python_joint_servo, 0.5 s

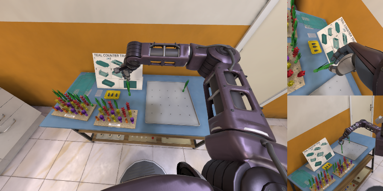R joints 99 31 -93 103 67 -69 59, 541 -12 308, 0 0 -100, 94 33 0, 11, tips 13 28 104, 20 52 104, 5 51 105, -9 36 47, -18 35 43. Torso joints 730. Base. Head -12 50. Camera 127 -17 647, 63 -13 -77, -20 -98 0
arm.servo_j([1.731, 0.533, -1.628, 1.804, 1.164, -1.197, 1.032])
arm.gripper.move(0.011)
arm.move_thumb(0.013, 0.028, 0.104)
arm.move_index(0.020, 0.052, 0.104)
arm.move_middle(0.005, 0.051, 0.105)
arm.move_ring(-0.009, 0.036, 0.047)
arm.move_little(-0.018, 0.035, 0.043)
torso.move(0.730)
base.move(0.000, 0.000, 0.000)
head.move(-0.203, 0.872)

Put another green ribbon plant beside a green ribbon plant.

arm.servo_j([1.622, 0.375, -1.684, 1.780, 1.017, -1.140, 1.133])
arm.gripper.move(0.000)
arm.move_thumb(0.012, 0.038, 0.101)
arm.move_index(0.019, 0.047, 0.103)
arm.move_middle(0.005, 0.046, 0.103)
arm.move_ring(-0.009, 0.037, 0.046)
